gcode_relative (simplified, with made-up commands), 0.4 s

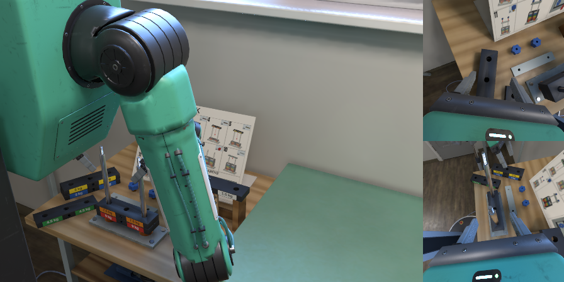R 396 30 238, 1 65 -76, 100 -1 1, 74. L 507 359 114, 41 -28 -87, -55 -84 1, 80. Base. Camera -443 -647 920, 77 42 -48, 48 -88 -1

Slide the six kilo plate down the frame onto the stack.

T2 G91 G1 X2.9 Y7.4 Z-23.8 A0.4 B-0.1 C2.2 S79.9
